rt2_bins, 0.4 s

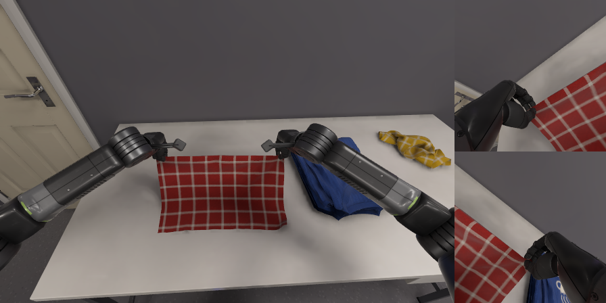R 543 -205 991, 16 0 -99, 99 0 16, 0, tips 16 43 122, 21 57 125, 4 54 124, -13 51 122, -28 53 109. L 553 181 991, 16 1 -99, -99 -4 -16, 0, tips 16 -44 122, 21 -59 125, 4 -58 125, -13 -54 122, -27 -55 110. Base. Head -3 45. Camera 74 -4 1485, 71 -4 -71, -5 -100 0

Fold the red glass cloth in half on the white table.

0 136 128 175 129 111 133 254 128 128 128 128 128 128 128 128 128 128 128 128 128 128 128 130 128 175 129 110 128 255 128 128 128 128 128 128 128 128 128 128 128 128 128 128 128 128 128 128 128 128
